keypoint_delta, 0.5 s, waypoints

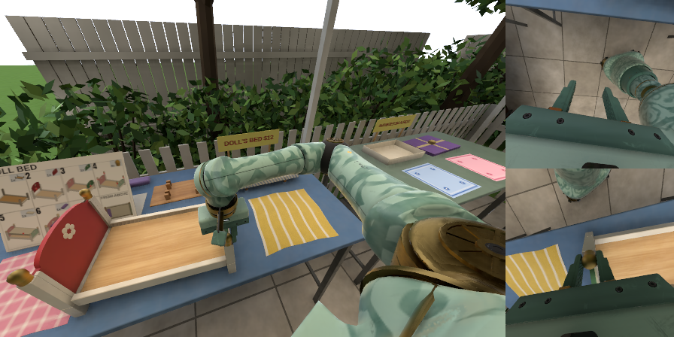R -69 416 266, 0 100 0, -95 0 -31, 24. L -431 291 -83, 0 100 -1, 98 0 18, 50. Base. Head -39 35. Camera 1394, 0 57 82, 100 0 0

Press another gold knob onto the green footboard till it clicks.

R499507500491501497510501503 L500500500 B500500500
